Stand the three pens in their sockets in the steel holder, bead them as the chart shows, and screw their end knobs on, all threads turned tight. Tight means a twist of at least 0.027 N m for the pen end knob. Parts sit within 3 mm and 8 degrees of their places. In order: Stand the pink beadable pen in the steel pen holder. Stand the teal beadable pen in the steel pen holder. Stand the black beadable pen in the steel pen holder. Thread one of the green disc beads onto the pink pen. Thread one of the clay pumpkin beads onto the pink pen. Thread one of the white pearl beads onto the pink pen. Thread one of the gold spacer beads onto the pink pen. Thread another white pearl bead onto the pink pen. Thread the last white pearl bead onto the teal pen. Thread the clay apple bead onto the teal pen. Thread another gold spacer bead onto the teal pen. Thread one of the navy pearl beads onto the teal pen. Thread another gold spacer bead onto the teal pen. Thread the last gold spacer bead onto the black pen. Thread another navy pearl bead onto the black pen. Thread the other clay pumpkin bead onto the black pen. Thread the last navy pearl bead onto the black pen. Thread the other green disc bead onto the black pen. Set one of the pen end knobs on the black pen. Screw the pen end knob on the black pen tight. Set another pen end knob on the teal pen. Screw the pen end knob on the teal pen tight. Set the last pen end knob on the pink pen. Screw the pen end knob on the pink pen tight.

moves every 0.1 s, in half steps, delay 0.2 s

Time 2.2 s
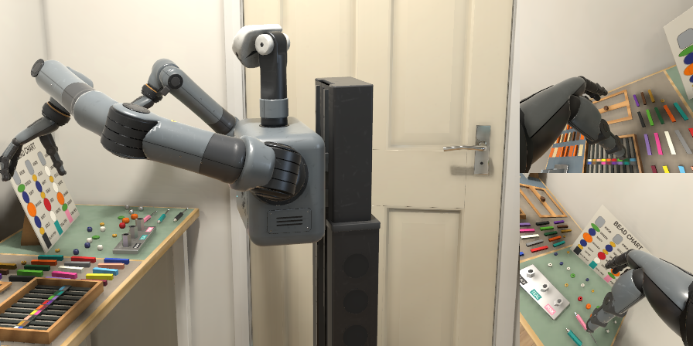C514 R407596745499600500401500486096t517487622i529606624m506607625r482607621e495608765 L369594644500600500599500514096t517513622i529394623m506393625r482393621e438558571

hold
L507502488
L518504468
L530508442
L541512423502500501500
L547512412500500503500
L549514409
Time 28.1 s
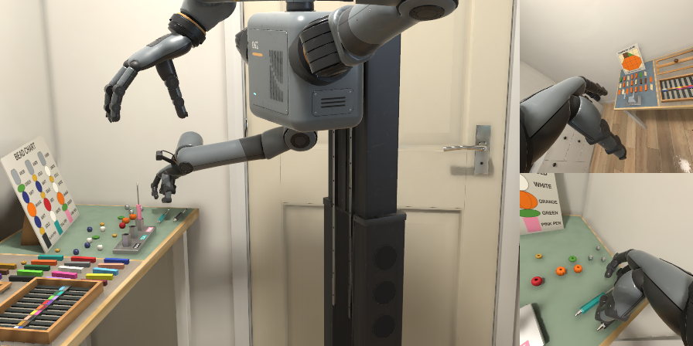C514 R421649769476596488457501590021t517520607i526572609m506544575r487540567e527586720 L452545540494600500593506537096t517513622i529394623m506393625r482393621e564496526

Re500498503
hold
R500500500
hold
R500508500
R500524500 L500500500
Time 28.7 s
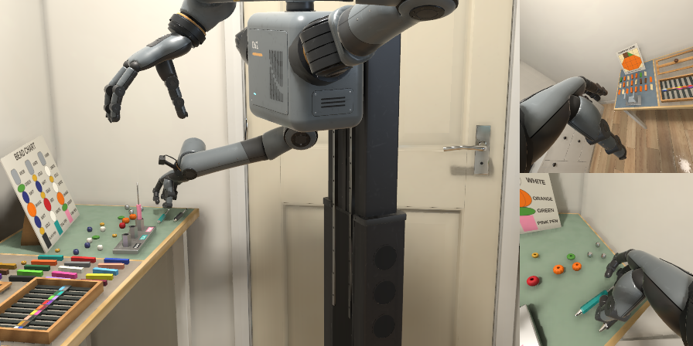C514 R422652769473595486458501591021t517520607i526572609m506544575r487540567e527586721 L452545540494600500593506537096t517513622i529394623m506393625r482393621e564496526

R498534499
R500536497
R501532498
R500524500
R502516501
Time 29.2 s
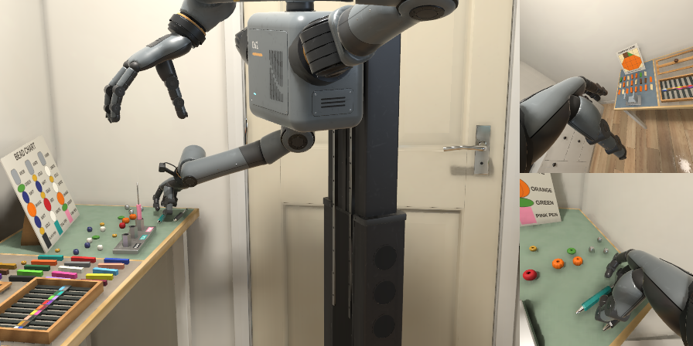C514 R422659769473595486458502591021t517520607i526572609m506544575r487540567e525587720 L452545540494600500593506537096t517513622i529394623m506393625r482393621e564496526

R502510501
hold
R500502500
Rt500502501i500497500
Rt500505501i500495500
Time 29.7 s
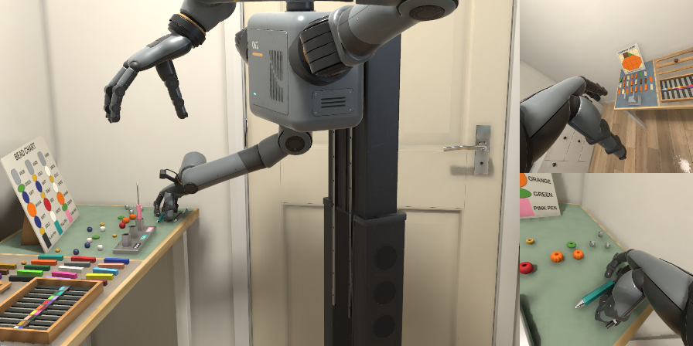C514 R422663769473595486458501591021t517520607i526572609m506544575r487540567e523588718 L452545540494600500593506537096t517513622i529394623m506393625r482393621e564496526

Ri500495500
Rt500504500i500495500
Ri500495500
Rt500502500i500495500
Rt499503500i499495500
Rt499504500i499495500 L499500502
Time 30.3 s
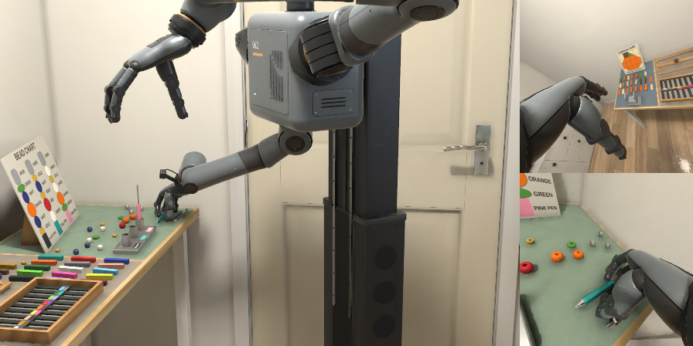C514 R422663769473595486458502591014t518525608i526565609m506544575r487540567e523588718 L453545540494600500593506537096t517513622i529394623m506393625r482393621e564496526

Rt499504500i499495500
Rt500504500i500494499
Rt501500500i500499499
Rt500502499i500498498m500500499r500500499
Rt500502499i500498498m500500497r500500497
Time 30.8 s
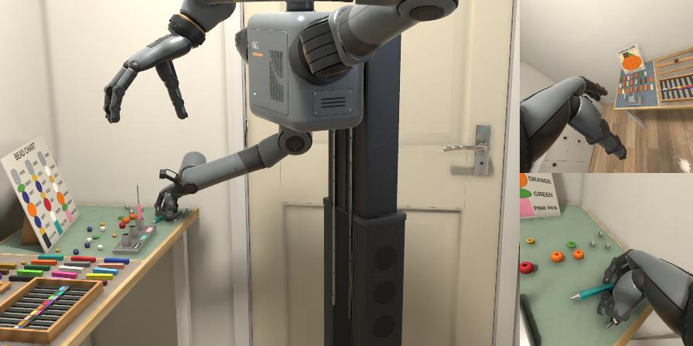C514 R422663769473595486458501591006t517528607i525558609m506544575r487540567e523588718 L452545540494600500593506537096t517513622i529394623m506393625r482393621e564496526

Rt500503500i500497499
Rm500500497r500500497
Rt500503500i500497500m500500497r500500497
Ri500496499m500500497
Rr500501498
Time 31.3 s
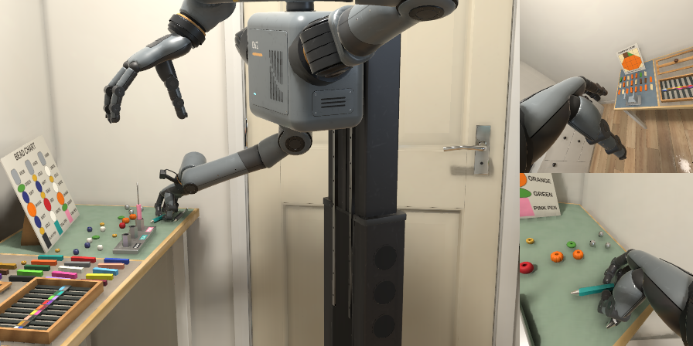C514 R422663769473595486458501591004t518530607i525557608m506544572r487540564e523588718 L452545540494600500593506537096t517513622i529394623m506393625r482393621e564496526

R497502500t500504499i500496499m500500498
R494500501
R489500501
R488502503
R489502501t501505499i500496499r500500499
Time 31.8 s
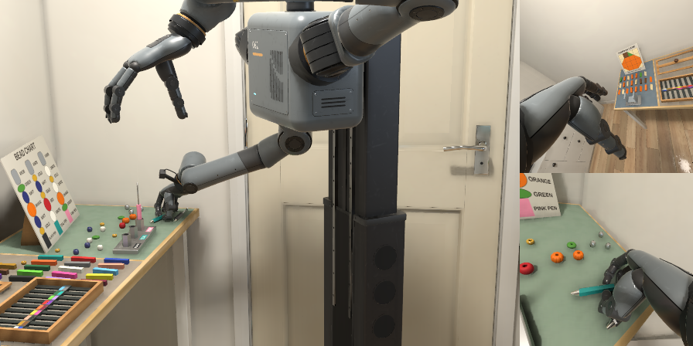C514 R422663769473595486458501591003t517530607i525555609m506544568r487541561e523589719 L452545540494600500593506537096t517513622i529394623m506393625r482393621e564496526

R492502501m500500499
R494502501r500500498
R494502501
Rt501505498
Rr500500501
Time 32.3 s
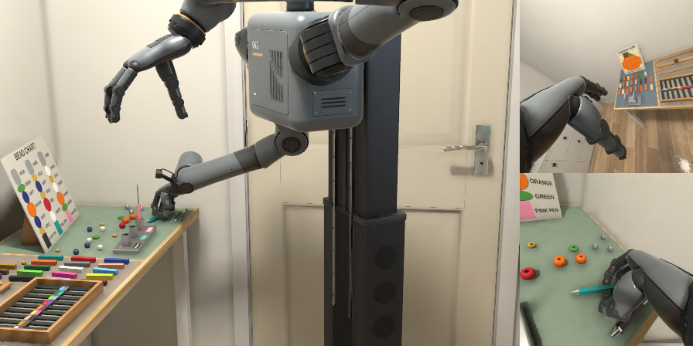C514 R419662769473595486458501591002t517531608i525555609m506544567r487541560e521589719 L452545540494600500593506537096t517513622i529394623m506393625r482393621e564496526

hold
Rm500500501
R500500500
R500488500
R501472498501498498500i500496498
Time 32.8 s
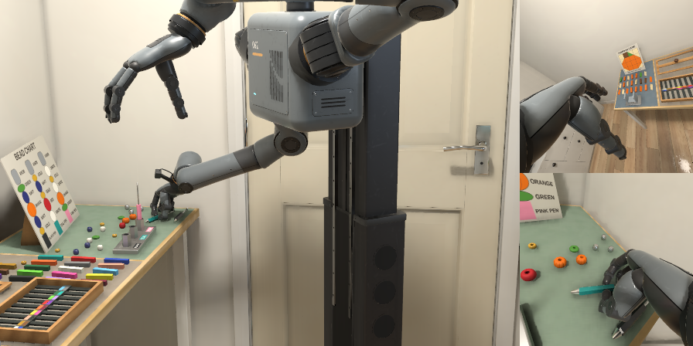C514 R418662770473595486458501591002t517531607i525555609m506544567r487541560e520589719 L452545540494600500593506537096t517513622i529394623m506393625r482393621e564496526

R510454487507494491500m500500499r500500499e526484516
R523444475517488482500t501504499
R531438458527482473500
R535438443535476466500t501505498i500496498
R533442437540474466500i500495498m500500499
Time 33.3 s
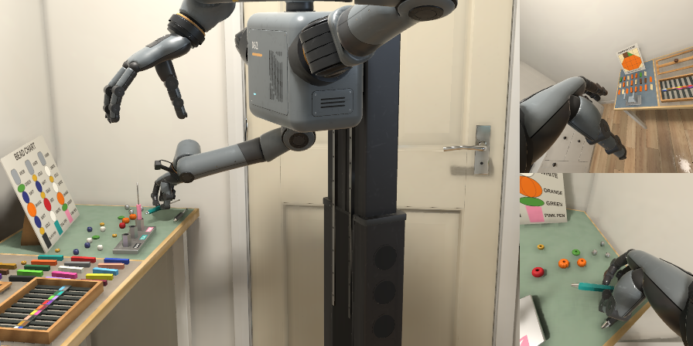C514 R422652766483598494452497588001t517532607i525554609m506544567r487541559e525586721 L452545540494600500593506537096t517513622i529394623m506393625r482393621e564496526

R528450433542474467500t501506498m500501498r500501499e517486508
R520458429545474466500i499494497r500501498
R514462427548472469500t501507497m500501498
R504468424548472472500
R497474421551474474500
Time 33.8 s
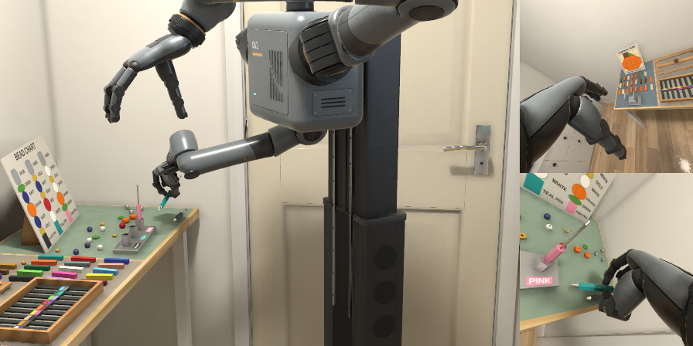C514 R430637749511594533430484569001t517532608i525554610m506545565r487542558e532583722 L452545540494600500593506537096t517513622i529394623m506393625r482393621e564496526

R484482421551474477500m500500499
R468490421552474480500
R453498424554474484500
R440504431551474487500e412528491
R431510445546476491500t502506497 L500500500
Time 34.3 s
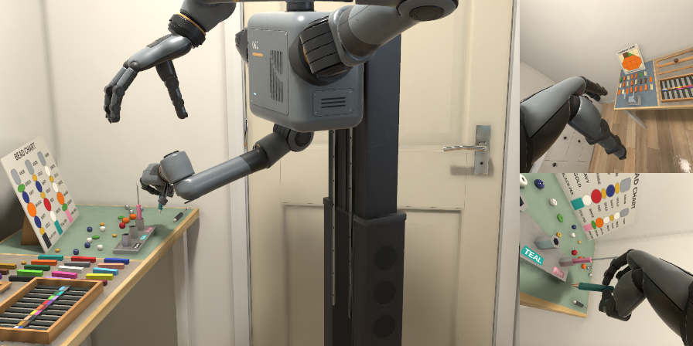C514 R426631729514563576411473538001t516532608i525554610m506545563r486542557e522587722 L452545540494600500593506537096t517513622i529394623m506393625r482393621e564496526

R432512456539480493500t502507497
R448510472527488496500
R467506484514492498500
R483504492t501506497r500501499
R496502499500498500500t501504498i500497498
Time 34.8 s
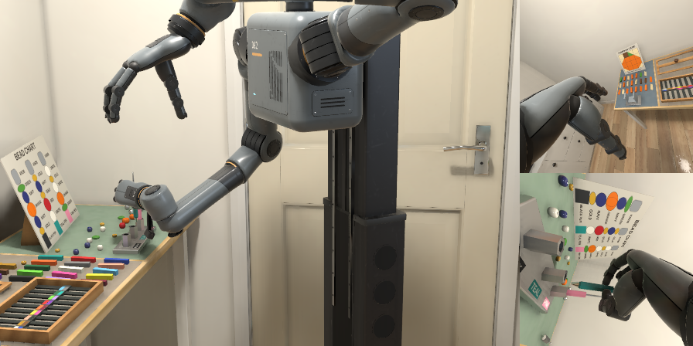C514 R410632717503531595405471513001t517532608i525554610m506545563r486542557e501593718 L452545540494600500593506537096t517513622i529394623m506393625r482393621e564496526

Rm500499502r500500501
Rm500499503r500499503
R498500499
R498502499m500500502r500499502
R500506500500500503500
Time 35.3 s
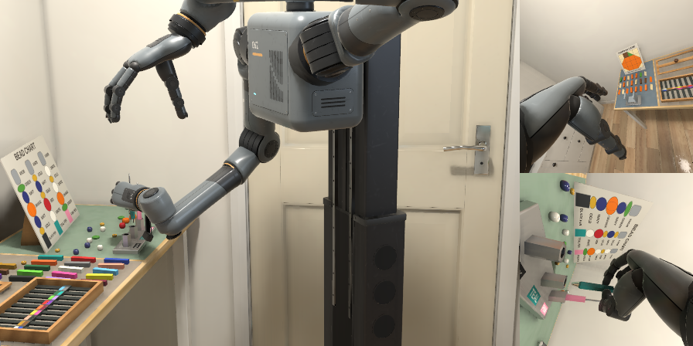C514 R408632717501529596405471510001t517532607i525554610m506544565r486543558e499594717 L452545540494600500593506537096t517513622i529394623m506393625r482393621e564496526

R501510498
R501514498502500501500
R500516500
R500516500
R500518500
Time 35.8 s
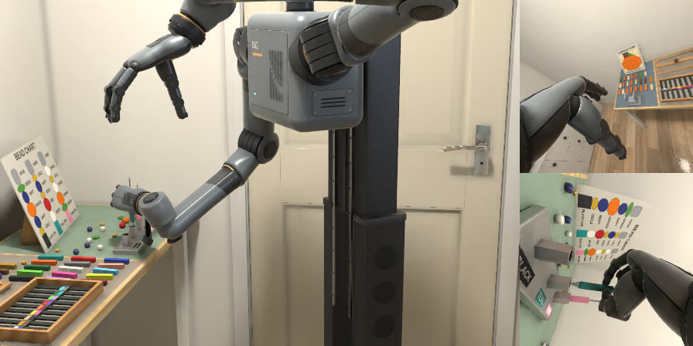C514 R408634716500529596405469510001t517532607i525554610m506544567r487542559e498594716 L452545540494600500593506537096t517513622i529394623m506393625r482393621e564496526

R500518500
R502518501
R500518500
R500516500
R500514500
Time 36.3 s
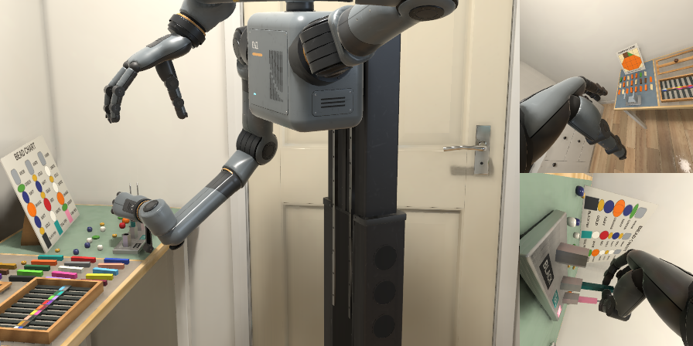C514 R408640716500528596405469509001t517532607i525554610m506544567r487542559e497594715 L452545540494600500593506537096t517513622i529394623m506393625r482393621e564496526

R500514500
R501510498
hold
R500502500
hold
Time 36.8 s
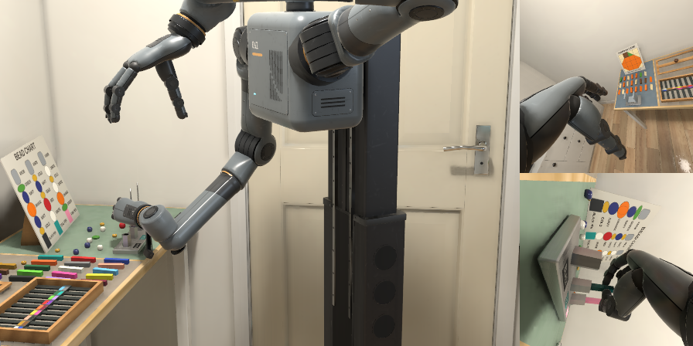C514 R408643716500528596405469509001t517532607i525554610m506544567r487542559e496595714 L452545540494600500593506537096t517513622i529394623m506393625r482393621e564496526

Rm500500501
Rt501503499
Rt500501500i500499500m500500499
Rt500499500i500501500m500500499
Rt500498500i500502500
Rt500498500i500502500
Rt500497500i500503500m500500501
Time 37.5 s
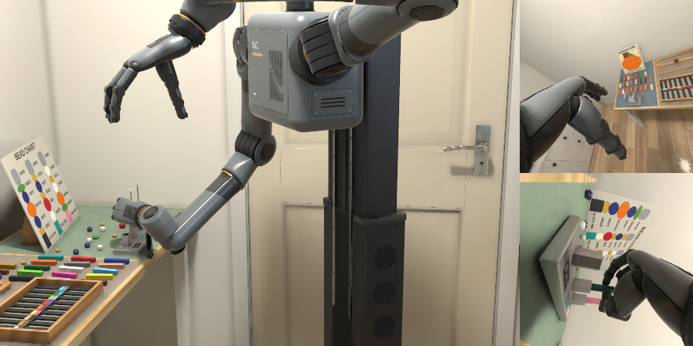C514 R408643716500529596405469509002t516532608i525555610m506544567r487542559e496595713 L452545540494600500593506537096t517513622i529394623m506393625r482393621e564496526

Rt501493500i501510500m500500504r500499503
Ri501510499m500500506r500499505
Rt501497500m500500506r500499505
Rt500501500m500500504r500500504
R500498497
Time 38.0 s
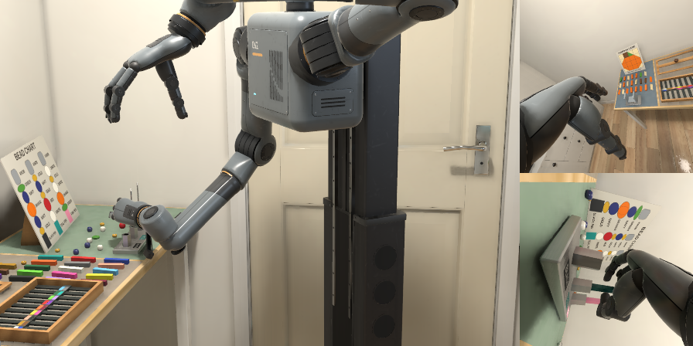C514 R408643716500529596405469509013t517525607i526565609m506544571r487541563e496595713 L452545540494600500593506537096t517513622i529394623m506393625r482393621e564496526

R499492476t500501500m500500501r500500502
R505486455497500500500m500500501
R539486464486502502500
R575490486475502503500
R593494508469502504500 L502498501
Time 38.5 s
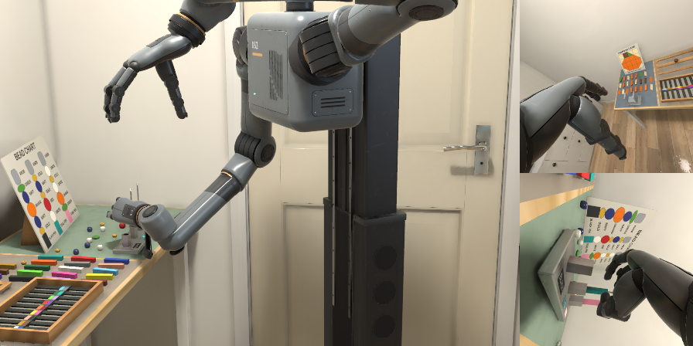C514 R409641710500531595405469510013t517526607i526567609m506544574r487540567e496596711 L452545540494600500593506537096t517513622i529394623m506393625r482393621e564496526

R595496525466502504500
R585498534465502503500e590458551
R576500540465502503500
R568500544465502503500 L498500499
R561498549465502503500
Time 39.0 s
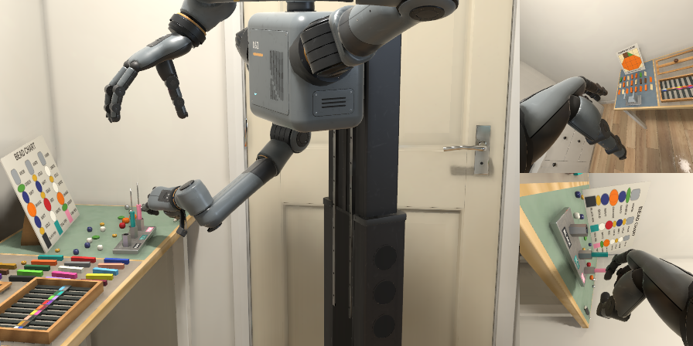C514 R431641713500557582406471520013t517526607i526567609m506544575r487540567e520589721 L453545540494600500593506537096t517513622i529394623m506393625r482393621e564496526

R554496554466502504500
R547496560465502505500 L502500501
R535496566463502504500
R526496570463502504500e536410544
R515496571465502505500e524416540
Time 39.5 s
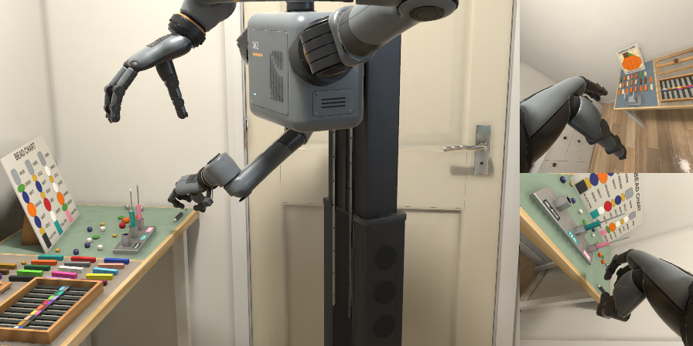C514 R449641728499584555408478532013t517526607i526567609m506544575r487540567e540569734 L453545540494600500593506537096t517513622i529394623m506393625r482393621e564496526

R506496569466502504500e537446501
R498496560470502502500e562504432
R497494552476502504500e550522427
R497496546481502505500e522510466
R487500551478500505500e497496508
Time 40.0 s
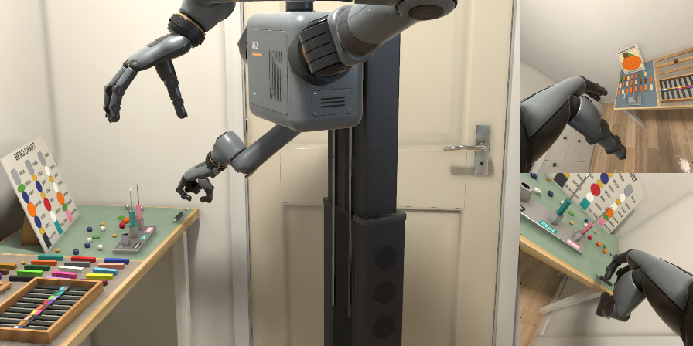C514 R451641745497597526409487539013t517526607i526567609m506544575r487540567e552554735 L452545540494600500593506537096t517513622i529394623m506393625r482393621e564496526

R476502565471500505500e479482539
R470506573468502505500e464478555
R466508572468502505500e449470567
R461514569468502505500 L500500500
R456522562469502506500
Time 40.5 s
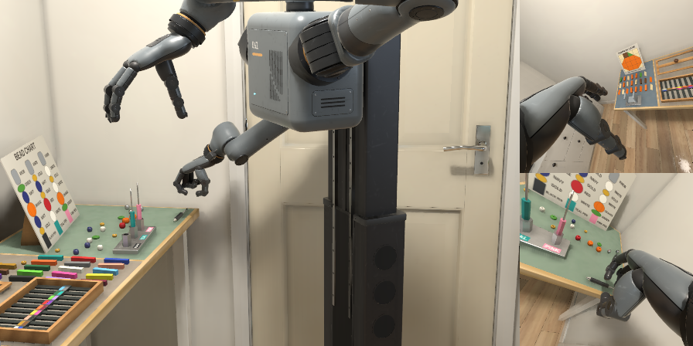C514 R446642761493600500410494543013t517526607i526567609m506544575r487540567e550552739 L452545540494600500593506537096t517513622i529394623m506393625r482393621e564496526

R458532553473502504500
R468542541479502504500
R481538523485502503500 L500500500
R494528511492502501500
R500516503497502500500
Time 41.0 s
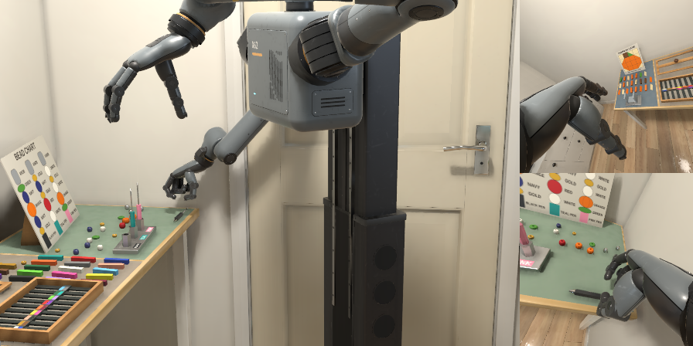C514 R435650775488596475410501544013t517526607i526567609m506544575r487540567e528545756 L452545540494600500593506537096t517513622i529394623m506393625r482393621e564496526

R503506500 L501500498
R501502498500500500500
hold
hold
hold
